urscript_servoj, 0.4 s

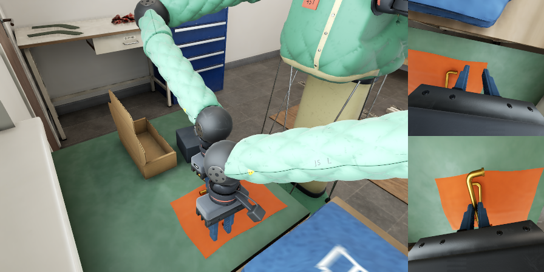R joints 79 14 -104 96 77 -75 -11, 681 137 833, -1 0 -100, -99 -11 1, 10. L joints 92 46 -121 104 78 -63 -30, 751 270 833, 6 8 -100, 100 -4 5, 30. Torso joints 747. Base. Camera 973 515 1374, -45 -65 -61, -83 56 1
servoj([1.3833, 0.2469, -1.8165, 1.6758, 1.3472, -1.3038, -0.1944]) # right
rq_move(232) # right
servoj([1.6057, 0.7945, -2.1056, 1.8072, 1.3544, -1.1078, -0.5281]) # left
rq_move(186) # left
set_torso([0.747])
set_base([0.000, 0.000, 0.0000])

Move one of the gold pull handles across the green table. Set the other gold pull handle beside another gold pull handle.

servoj([1.3134, 0.1542, -1.8263, 1.5363, 1.3083, -1.2661, -0.0739]) # right
rq_move(200) # right
servoj([1.5696, 0.8275, -2.0662, 1.6494, 1.5095, -1.0721, -0.7718]) # left
set_base([0.000, 0.000, -0.0001])
